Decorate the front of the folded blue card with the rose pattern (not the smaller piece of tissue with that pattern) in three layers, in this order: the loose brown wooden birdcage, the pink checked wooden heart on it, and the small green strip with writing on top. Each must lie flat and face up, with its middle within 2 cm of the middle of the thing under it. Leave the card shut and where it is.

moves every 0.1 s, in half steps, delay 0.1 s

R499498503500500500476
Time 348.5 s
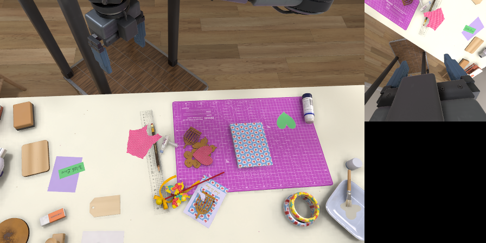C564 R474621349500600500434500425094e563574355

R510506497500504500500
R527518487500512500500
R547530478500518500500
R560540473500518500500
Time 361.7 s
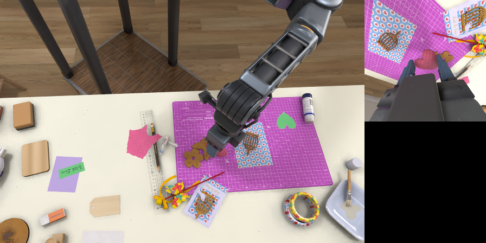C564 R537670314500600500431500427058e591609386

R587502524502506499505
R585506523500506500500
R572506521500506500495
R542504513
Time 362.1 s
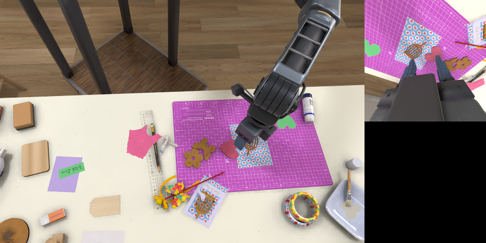C564 R558671319499600500427500431053e598608401

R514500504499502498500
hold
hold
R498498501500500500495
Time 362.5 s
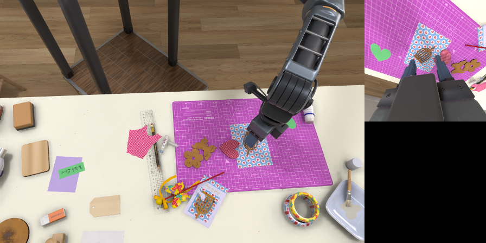C564 R562671320500600500426500433047e598608402

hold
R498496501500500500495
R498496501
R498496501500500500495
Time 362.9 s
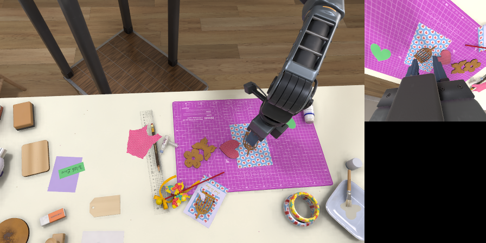C564 R562671320500600500426500433037e598608402

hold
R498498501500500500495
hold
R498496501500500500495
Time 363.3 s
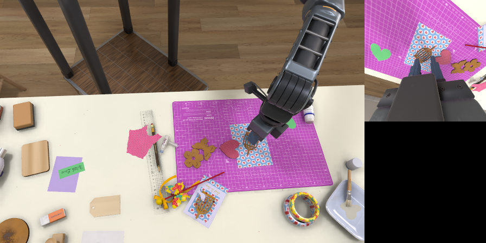C564 R562672320500600500426500433027e598608402

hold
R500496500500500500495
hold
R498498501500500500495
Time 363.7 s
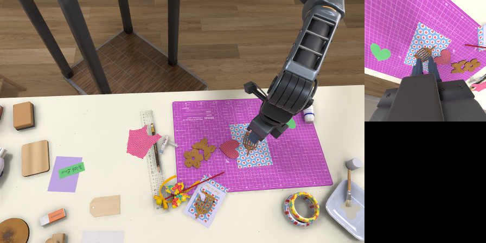C564 R562671320500600500426500433017e598608402

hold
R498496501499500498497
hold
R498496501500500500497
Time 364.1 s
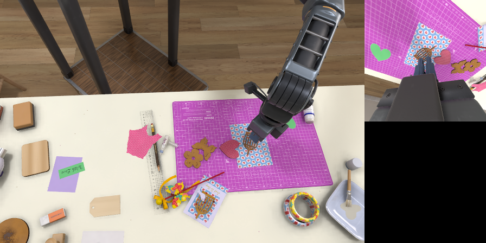C564 R562671320500600500426500433008e598608402

R498498501
R496498500500494500540
R486496496500480500540
R478496494500468500540
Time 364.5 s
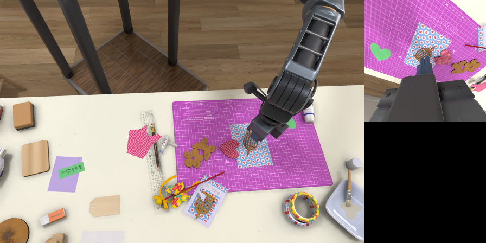C564 R562671320500600500427500431000e598608402

R475496493500464500540
R476494495500464500540
R476494495500464500540
R476496495500464500540
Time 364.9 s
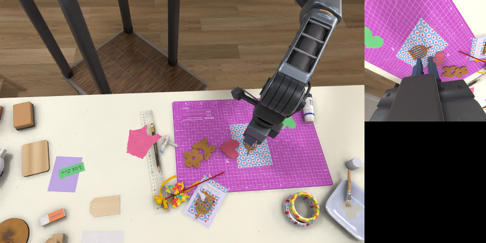C564 R557671318500600500447500415021e597609399

R476496495500464500539
R476496495500464500500e492514486
R475496493500464500500
R475496493499466498500
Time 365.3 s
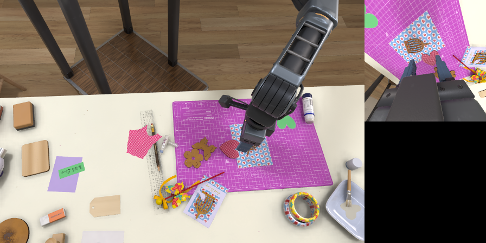C564 R552671317500600500472500404057e596611396

R476494495499466498500
R476494495500464500500
R476496495498464501500
R481496495498470501500
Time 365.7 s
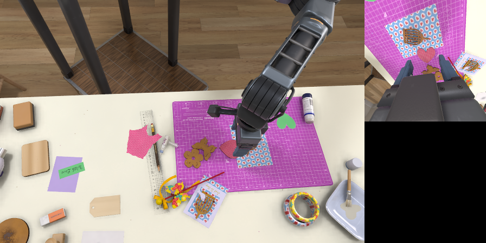C564 R547670316500600500502500400069e593613392

R489496497500484500500
hold
hold
R498516501500500500500
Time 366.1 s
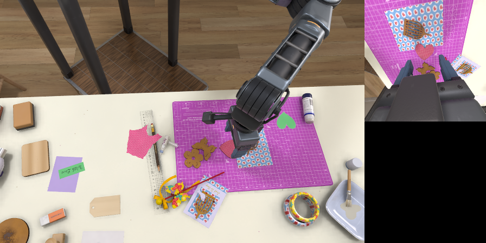C564 R545670315500600500513500401069e593613391

R498534501
R498540501
R498538501e493530504
R498534501
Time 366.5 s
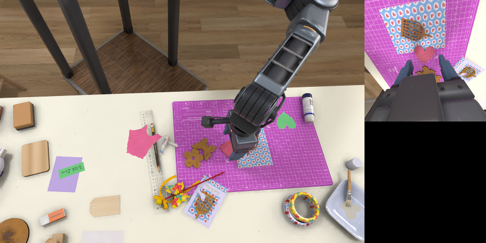C564 R545678315500600500513500401069e592618392

R498530501
R498520501
R498510501
hold
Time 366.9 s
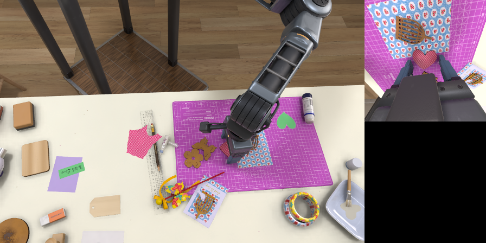C564 R544684315500600500513500401069e591621392

R500498500500498500500
R500498500500498500495
hold
hold
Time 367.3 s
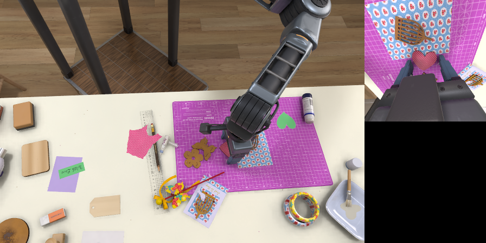C564 R545684315500600500514500401069e591621392

hold
hold
R498496501500500500495
hold
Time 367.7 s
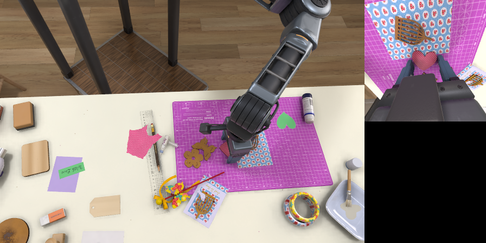C564 R545684315500600500514500401059e591621392

R498496501500500500495
hold
R498498501500500500495
hold
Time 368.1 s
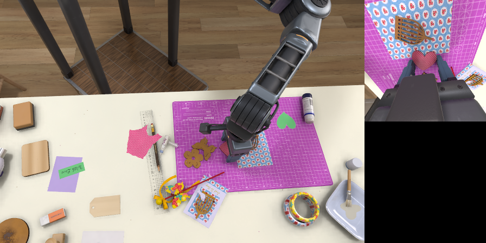C564 R544684315500600500514500401058e591621392

hold
R500484500
R501468502499502498500
R515450506499508498500
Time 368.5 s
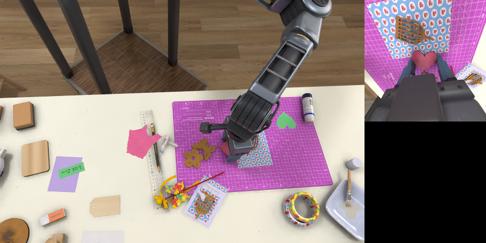C564 R545681315500600500513500401058e591619392

R528440509500516500500
R546452513501520502500
R560470517500520500500
R560486517500518500500
